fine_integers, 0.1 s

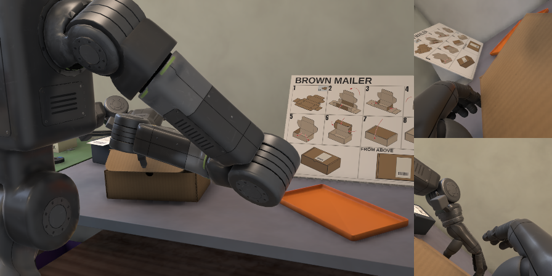R 373 -17 152, 64 28 -72, 66 29 69, 96, tips 15 -12 123, 21 103 125, 4 107 125, -13 107 122, -28 104 102. L 532 12 49, 6 -35 -94, -31 88 -35, 79, tips 16 0 124, 21 -94 125, 4 -94 125, -13 -95 122, -27 -94 107. Base. Camera -586 -718 427, 85 47 -22, 48 -88 -4
37262,-1671,15199,14148,21648,8731,9600,1452,-1210,12301,2097,10339,12499,438,10655,12543,-1267,10660,12180,-2781,10418,10201,53232,1202,4862,-5078,30464,-5595,7937,1577,38,12450,2141,-9422,12536,368,-9376,12529,-1255,-9510,12171,-2735,-9397,10743,0,0,0

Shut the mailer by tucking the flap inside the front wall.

35918,-2122,12227,14102,21689,8752,9600,1537,-1124,12342,2116,10581,12401,433,10669,12541,-1274,10725,12191,-2855,10393,10255,53127,1152,4931,-5086,30449,-5587,8003,1477,38,12450,2146,-9409,12538,372,-9394,12530,-1252,-9527,12169,-2772,-9458,10682,17,7,3
